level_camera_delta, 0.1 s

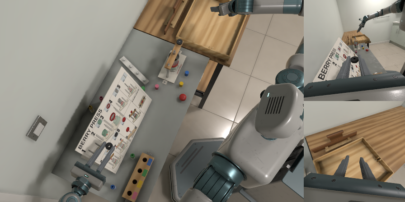R 348 1261 1011, -28 77 57, 90 0 44, 42. L -176 1176 243, 45 30 84, 88 0 -47, 29. Base. Camera 1434, 0 93 36, 100 0 0

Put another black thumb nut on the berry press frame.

R500500500500500500500 L546502550500505499472 B500500500
